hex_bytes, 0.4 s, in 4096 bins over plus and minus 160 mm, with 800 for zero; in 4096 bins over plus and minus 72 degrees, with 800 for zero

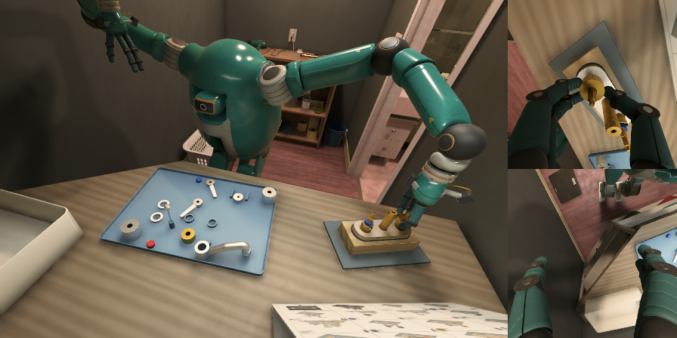R -432 235 838, 0 100 -1, 83 -1 -55, 126, tips 0 -75 146, 12 74 147, -12 74 147. L 424 445 379, 1 100 0, -50 1 -86, 27, tips 0 24 145, 12 -23 147, -12 -19 147. Base. Camera 545, 4 63 78, 100 -7 0

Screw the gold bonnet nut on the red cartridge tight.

8008008008008008000008008008008008008008008008007FF7F88028007FDA0DE848007EE7FF80083B7F380081D7F8800800800
